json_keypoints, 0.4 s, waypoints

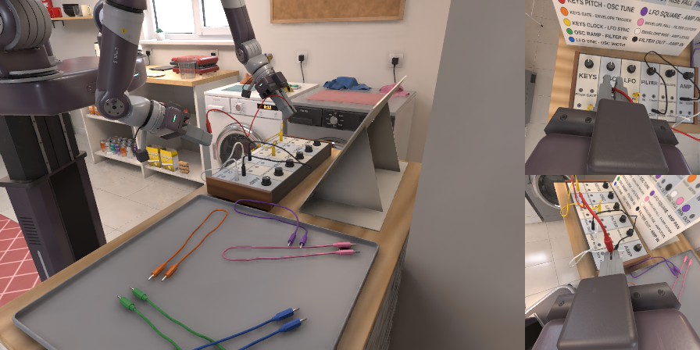R 383 -67 1022, 65 54 -53, 75 -57 34, 2. L 565 193 1025, 59 -28 -76, -43 -90 0, 10. Base. Camera 655 -826 1286, -16 89 -42, 99 16 -3
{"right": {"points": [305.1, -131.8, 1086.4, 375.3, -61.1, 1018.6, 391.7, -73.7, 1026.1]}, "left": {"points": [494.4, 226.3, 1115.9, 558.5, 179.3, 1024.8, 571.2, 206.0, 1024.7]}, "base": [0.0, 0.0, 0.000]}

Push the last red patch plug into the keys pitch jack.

{"right": {"points": [310.8, -110.6, 1050.7, 371.5, -10.4, 1022.8, 387.7, -22.1, 1023.3]}, "left": {"points": [497.1, 244.4, 1069.9, 563.1, 201.1, 978.9, 572.0, 219.6, 978.8]}, "base": [0.1, -0.6, 0.000]}
